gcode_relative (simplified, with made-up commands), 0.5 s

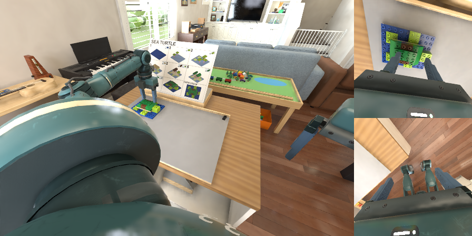R 352 -8 247, 0 0 -100, 0 -100 0, 110. L 343 646 83, 1 -1 -100, 42 -91 2, 62. Base. Head 52 40. Camera 81 67 466, 47 60 -64, 79 -61 0

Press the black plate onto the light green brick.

T2 G91 G1 X68.7 Y-79.5 Z1.2 A0.2 B0.2 C-2.3 S61.8
